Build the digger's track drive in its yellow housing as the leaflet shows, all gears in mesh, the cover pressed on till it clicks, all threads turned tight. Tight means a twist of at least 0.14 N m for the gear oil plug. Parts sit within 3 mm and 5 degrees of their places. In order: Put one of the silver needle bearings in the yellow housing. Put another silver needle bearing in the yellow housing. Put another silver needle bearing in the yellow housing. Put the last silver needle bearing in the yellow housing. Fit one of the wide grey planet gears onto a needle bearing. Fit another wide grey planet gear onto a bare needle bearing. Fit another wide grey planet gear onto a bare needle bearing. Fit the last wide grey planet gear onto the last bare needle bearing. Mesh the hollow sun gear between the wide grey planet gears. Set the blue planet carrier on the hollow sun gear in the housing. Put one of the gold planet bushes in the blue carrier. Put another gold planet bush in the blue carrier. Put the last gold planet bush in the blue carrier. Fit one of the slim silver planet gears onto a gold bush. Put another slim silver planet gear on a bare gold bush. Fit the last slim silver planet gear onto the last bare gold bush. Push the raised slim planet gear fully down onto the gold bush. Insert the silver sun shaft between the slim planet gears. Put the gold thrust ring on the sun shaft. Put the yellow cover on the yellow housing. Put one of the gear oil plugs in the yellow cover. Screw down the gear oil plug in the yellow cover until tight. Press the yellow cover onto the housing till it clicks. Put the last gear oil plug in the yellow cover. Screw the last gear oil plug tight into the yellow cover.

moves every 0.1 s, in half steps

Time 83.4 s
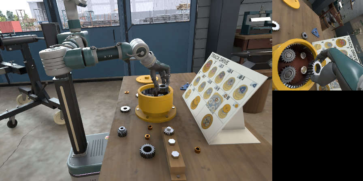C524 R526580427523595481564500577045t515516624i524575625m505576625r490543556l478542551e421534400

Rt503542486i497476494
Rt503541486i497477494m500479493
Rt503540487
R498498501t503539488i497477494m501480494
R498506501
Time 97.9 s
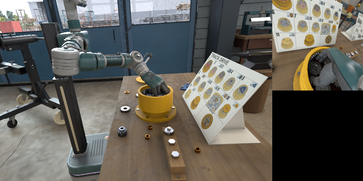C524 R525595442522596519572498431058t515511624i522586625m506583625r490540564l478539559e429536402

R500442500t500499501i503512499m500501500r500500502
R497412497498494501500
R486400489495490504500t500499500
R460422463494486507500i501498500
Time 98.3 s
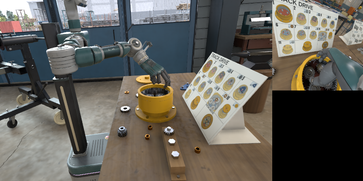C524 R524578440519596518575497434065t515510625i525596625m506583625r490540566l478539559e427534401

R436454439494482507500i499491501
R424486422492480508500i499489501
R422508421492480508500i499491500
R424526422492478508500i499495500
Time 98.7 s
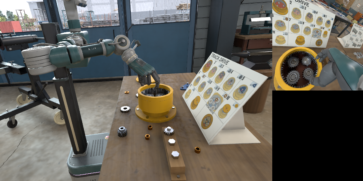C524 R508576423512598515583498445059t515510624i524584625m506583625r490540566l478539559e406533399

R427534423491478508500
R428540425490478507500
R429546427490480507500
R429548427490480507500
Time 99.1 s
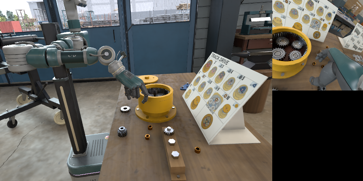C524 R493585407505600509591499458058t515510624i523583625m506583625r490540566l478539559e387530402

R432552429489480505500
R435554430489480505500
R437556436491482504500
R449550448493488503500
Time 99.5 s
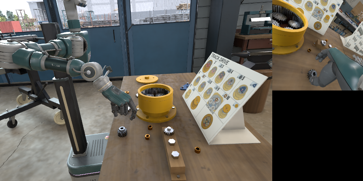C524 R479597392501600502596500471058t515510624i523583625m506583625r490540566l478539559e377527406

R464540463495492502500
R481524482496494502500
hold
hold
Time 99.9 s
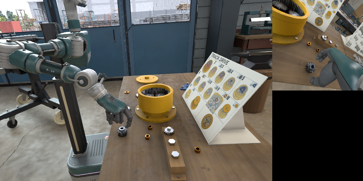C524 R476601388500600500597500474058t515510624i523583625m506583625r490540566l478539559e374526406

R502498504
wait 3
R503500503
hold
hold
